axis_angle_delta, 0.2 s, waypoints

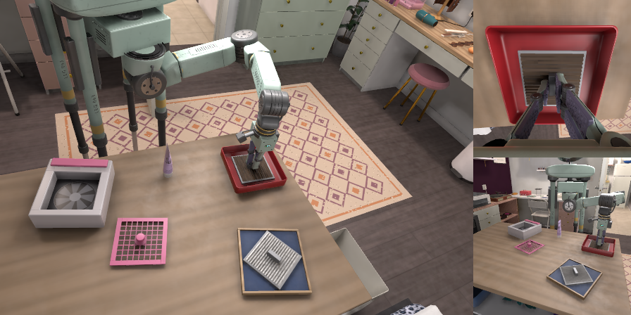R 637 133 38, 0 0 -100, -90 44 0, 11. Base. Camera 997 -475 790, -40 56 -73, 69 71 16

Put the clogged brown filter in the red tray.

position: 0.0 0.0 -0.2; rotation: -0.77 0.64 -0.02 0.2; gripper: 2.3
base: 0.0 0.0 0.0
